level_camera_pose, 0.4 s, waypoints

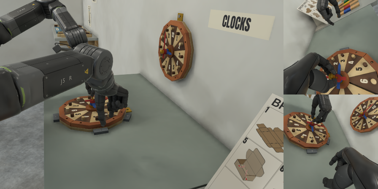R -83 331 595, 0 100 0, 31 0 95, 23, tips 15 20 125, 15 73 125, 7 43 74, -10 40 66, -21 39 60. L -176 357 838, 0 100 0, -78 0 63, 10, tips 15 -33 125, 24 -56 125, 6 -59 125, -10 -42 58, -22 -42 52. Base. Camera 455, 2 39 92, 100 -5 0
R479583399500600500531500595023t500500500i500500500m500500500r500500500l500500500 L456589459500600500422500563010t500500500i500500500m500500500r500500500l500500500 B500500500

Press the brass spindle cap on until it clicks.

Rm500501499 L456590459500600500422499563025t500507499i500489500m500491500r500501503l500501503
